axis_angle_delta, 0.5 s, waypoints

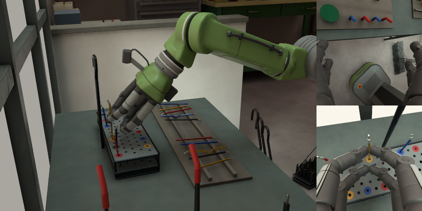R 660 -557 87, 51 -45 -73, -64 -76 2, 0, tips 18 -7 147, 18 8 147, -18 6 146, -18 -8 146. L 602 37 140, 11 -58 -81, -59 -69 41, 126, tips 18 74 147, 18 -74 147, -18 -74 147, -18 74 147. Base. Camera 1078 -1 394, -65 -67 -37, -71 70 -3

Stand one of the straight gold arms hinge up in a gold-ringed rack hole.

right position: -0.4 0.3 -1.7; rotation: 0.62 0.78 0.00 7.2; thumb: 0.0 0.3 -0.2; index: 0.0 -0.5 -0.2; middle: 0.0 -0.2 -0.1; ring: 0.0 0.3 -0.1
left position: 0.0 0.0 0.0
base: 0.0 0.0 0.0
